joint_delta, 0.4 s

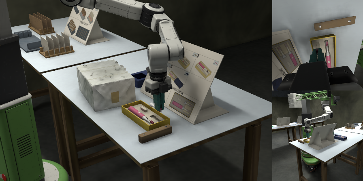R joints 50 73 99 79 -75 -79 -25, 298 -515 80, 0 0 -100, -96 28 0, 7. Torso joints 492. Base. Camera -795 -1451 781, 66 64 -40, 68 -73 -6

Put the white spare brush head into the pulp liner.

R505497499493501501505493 B500500500
